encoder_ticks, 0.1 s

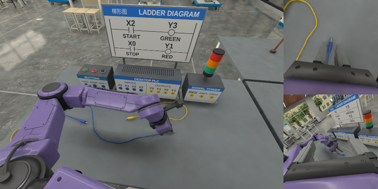R joints 144 118 75 132 130 73 -38, 341 -272 1169, 42 91 -7, 84 -42 -34, 94. L joints 77 41 97 128 45 83 3, 403 -2 846, 23 -41 -88, -88 -48 0, 26. Torso joints 639. Base. Head 20 48. Camera 124 26 1353, 63 22 -75, 33 -94 0
3692,3394,2907,3551,3529,2875,1618,94,2922,2515,3157,3506,2563,2987,2081,26,639,0,0,2048,2270,2599

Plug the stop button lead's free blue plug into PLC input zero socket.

3692,3394,2907,3551,3529,2875,1619,94,2899,2518,3136,3502,2538,2962,2089,26,639,0,0,2048,2270,2598
